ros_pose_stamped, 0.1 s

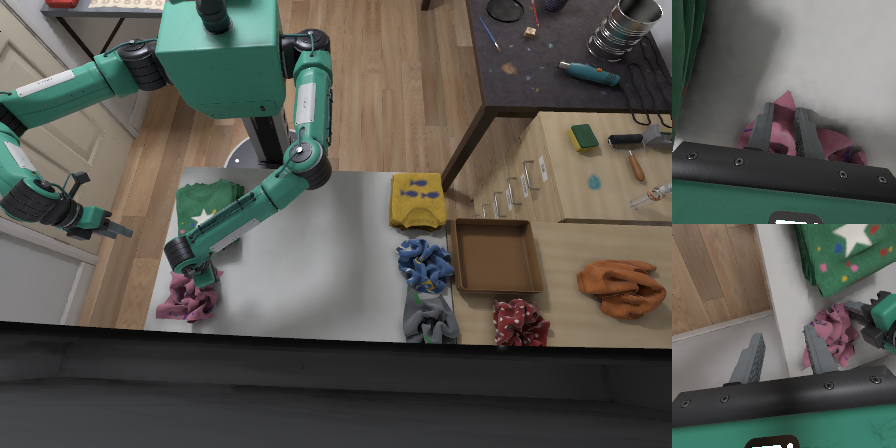R 573 -289 170, 2 29 -96, 10 95 29, 44. L 661 -90 14, 0 -1 -100, 94 34 0, 23. Base. Camera 905 272 970, -37 1 -93, 6 100 -1
right_pose: {position: {x: 0.5728, y: -0.2894, z: 0.1703}, orientation: {x: 0.051, y: 0.988, z: 0.145, w: 0.003}}
right_gripper: {position: 0.0441}
left_pose: {position: {x: 0.6606, y: -0.0898, z: 0.0136}, orientation: {x: 0.573, y: 0.820, z: -0.003, w: 0.003}}
left_gripper: {position: 0.0230}
base: {forward: 0.0000, left: 0.0000, turn_left: 0.000}

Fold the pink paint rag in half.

right_pose: {position: {x: 0.5731, y: -0.2895, z: 0.1703}, orientation: {x: 0.051, y: 0.988, z: 0.145, w: 0.003}}
left_pose: {position: {x: 0.6610, y: -0.0888, z: 0.0105}, orientation: {x: 0.573, y: 0.820, z: -0.003, w: 0.002}}
left_gripper: {position: 0.0172}
base: {forward: 0.0000, left: -0.0002, turn_left: 0.000}
